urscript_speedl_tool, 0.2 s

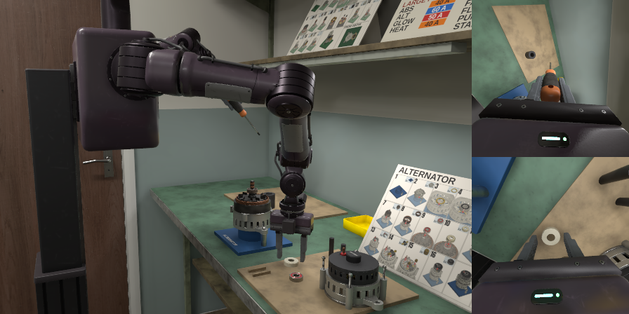R 153 457 1041, 0 100 0, 93 0 -36, 54. L -2 57 1493, 59 77 26, 80 -60 -2, 31. Base. Camera 494, 0 17 99, 100 0 0

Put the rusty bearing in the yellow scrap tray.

speedl(in_tool([0.031, -0.033, -0.138, 0.00, 0.00, 0.00]), a=5) # right
rq_move(140) # right
speedl(in_tool([0.000, 0.000, 0.000, 0.00, 0.00, 0.00]), a=5) # left
rq_move(201) # left
set_base([0.000, 0.000, 0.00])
